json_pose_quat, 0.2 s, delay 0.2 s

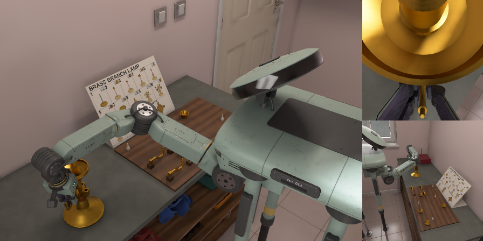R 630 370 959, 13 -25 -96, -89 -45 0, 9. Base. Camera -133 840 1903, 45 -67 -59, -82 -57 2
{"arm": {"position": [0.630, 0.370, 0.959], "rotation": [0.074, 0.842, -0.521, 0.121], "gripper": 0.009}, "base": [0.000, 0.000, 0.000]}

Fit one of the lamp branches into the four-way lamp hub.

{"arm": {"position": [0.630, 0.370, 0.957], "rotation": [0.074, 0.841, -0.521, 0.123], "gripper": 0.028}}
